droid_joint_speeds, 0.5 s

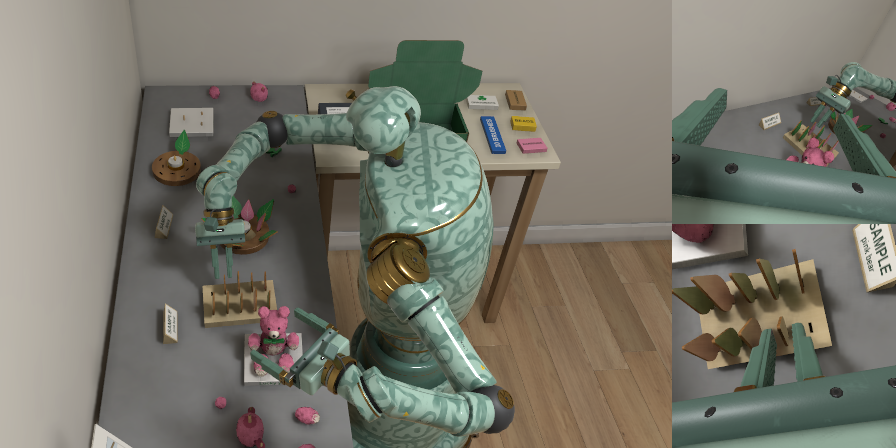R joints 91 15 -80 91 -109 80 -52, 487 86 75, -11 54 -83, 98 19 -1, 18. L joints -45 42 89 129 163 -67 152, 329 424 291, 80 -59 -8, -59 -81 6, 110. Torso joints 221. Base. Camera 276 1243 1363, -3 -72 -69, -100 -3 7

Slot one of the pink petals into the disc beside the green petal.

[-0.05, -0.03, -0.03, -0.03, -0.03, -0.06, 0.00, 0.83, 0.00, 0.00, 0.00, 0.00, 0.00, 0.00, 0.00, 0.00, 0.000, 0.000, 0.000, 0.000]
